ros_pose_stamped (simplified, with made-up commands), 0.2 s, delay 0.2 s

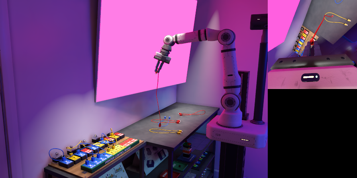R 144 -491 479, 19 -31 -93, -54 76 -36, 11. Base. Camera 1684 298 654, -83 -53 -18, -54 84 0
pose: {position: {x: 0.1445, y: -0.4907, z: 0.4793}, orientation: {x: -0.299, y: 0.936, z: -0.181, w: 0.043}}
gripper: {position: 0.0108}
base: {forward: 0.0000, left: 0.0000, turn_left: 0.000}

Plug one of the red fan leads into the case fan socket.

pose: {position: {x: 0.1436, y: -0.4907, z: 0.4794}, orientation: {x: -0.299, y: 0.936, z: -0.181, w: 0.044}}
gripper: {position: 0.0000}
base: {forward: 0.0323, left: 0.0001, turn_left: -0.001}
